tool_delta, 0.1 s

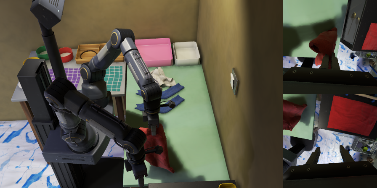R -74 1077 679, 0 100 0, 30 0 -95, 59. L -9 1114 936, 1 99 -13, 5 -13 -99, 7. Base. Camera 1368, -4 68 73, 100 6 0

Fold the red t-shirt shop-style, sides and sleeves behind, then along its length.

R497502499500500501485 L494505504500499503499 B500500500
